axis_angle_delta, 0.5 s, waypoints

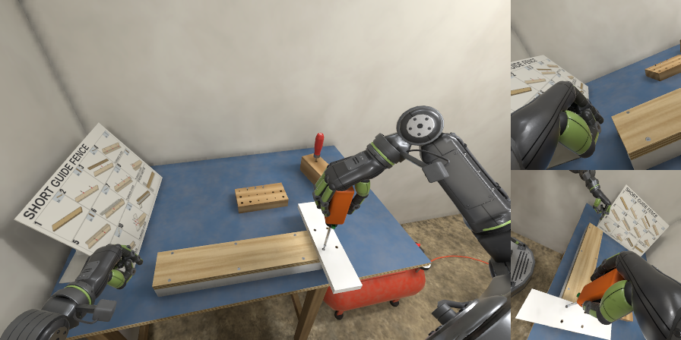R 332 -363 1052, -2 2 -100, 44 90 1, 35, tips 15 22 124, 21 71 125, 4 71 125, -12 70 121, -28 67 110. L 507 73 908, 30 -47 -83, -85 26 -46, 0, tips 21 -44 80, 17 -48 124, 6 -44 75, -10 -40 66, -22 -38 59. Base. Camera 99 -41 1449, 69 -35 -63, -45 -89 0

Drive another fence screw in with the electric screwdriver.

right position: 0.0 0.0 -1.1; rotation: -0.46 -0.85 -0.25 0.1; gripper: 2.0; thumb: 0.2 4.7 -2.2; index: -0.1 -2.8 -1.0; middle: 0.1 -1.6 -0.6; ring: 0.1 -0.7 -0.2; little: 0.0 0.1 0.0
left position: 0.0 0.0 0.0; rotation: -0.86 -0.51 -0.02 0.1; thumb: 0.0 0.0 0.0; index: -0.1 0.0 0.0; middle: 0.0 0.1 0.0; ring: 0.0 0.0 0.0; little: 0.1 0.0 0.1
base: 0.0 0.0 0.0
